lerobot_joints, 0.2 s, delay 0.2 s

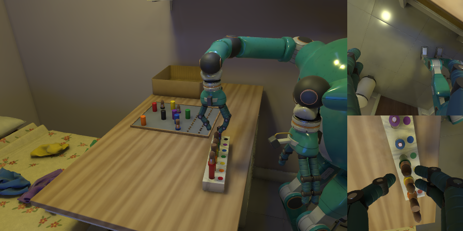R joints 118 27 -77 70 102 -91 -83, 511 60 945, -8 3 -100, -88 47 8, 28, tips 0 -23 146, 12 22 147, -12 22 147. L joints 112 109 -87 125 -75 83 -51, 375 378 956, 0 0 -100, 0 -100 0, 126, tips 0 75 145, 12 -74 147, -12 -74 147. Torso joints 419. Camera 706 899 1411, -5 -90 -44, -100 8 -4
{"right_j1.pos": 117.8, "right_j2.pos": 27.0, "right_j3.pos": -76.9, "right_j4.pos": 70.3, "right_j5.pos": 102.5, "right_j6.pos": -91.0, "right_j7.pos": -83.0, "right_grip.pos": 22, "right_thumb_x.pos": 0.0, "right_thumb_y.pos": -23.1, "right_thumb_z.pos": 145.5, "right_index_x.pos": 11.5, "right_index_y.pos": 22.0, "right_index_z.pos": 146.9, "right_middle_x.pos": -11.5, "right_middle_y.pos": 22.4, "right_middle_z.pos": 146.9, "left_j1.pos": 112.3, "left_j2.pos": 109.5, "left_j3.pos": -87.4, "left_j4.pos": 125.0, "left_j5.pos": -75.2, "left_j6.pos": 83.3, "left_j7.pos": -51.3, "left_grip.pos": 100, "left_thumb_x.pos": 0.0, "left_thumb_y.pos": 75.1, "left_thumb_z.pos": 145.4, "left_index_x.pos": 11.5, "left_index_y.pos": -74.0, "left_index_z.pos": 146.6, "left_middle_x.pos": -11.5, "left_middle_y.pos": -74.0, "left_middle_z.pos": 146.6, "t1.pos": 419.5}

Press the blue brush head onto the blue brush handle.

{"right_j1.pos": 119.8, "right_j2.pos": 34.8, "right_j3.pos": -76.1, "right_j4.pos": 71.9, "right_j5.pos": 104.7, "right_j6.pos": -94.6, "right_j7.pos": -87.3, "right_grip.pos": 22, "right_thumb_x.pos": 0.0, "right_thumb_y.pos": -22.4, "right_thumb_z.pos": 144.9, "right_index_x.pos": 11.5, "right_index_y.pos": 21.6, "right_index_z.pos": 146.9, "right_middle_x.pos": -11.5, "right_middle_y.pos": 22.2, "right_middle_z.pos": 147.0, "left_j1.pos": 112.3, "left_j2.pos": 109.4, "left_j3.pos": -87.4, "left_j4.pos": 125.0, "left_j5.pos": -75.2, "left_j6.pos": 83.3, "left_j7.pos": -51.3, "left_grip.pos": 100, "left_thumb_x.pos": 0.0, "left_thumb_y.pos": 75.1, "left_thumb_z.pos": 145.4, "left_index_x.pos": 11.5, "left_index_y.pos": -74.0, "left_index_z.pos": 146.6, "left_middle_x.pos": -11.5, "left_middle_y.pos": -74.0, "left_middle_z.pos": 146.6, "t1.pos": 419.3}
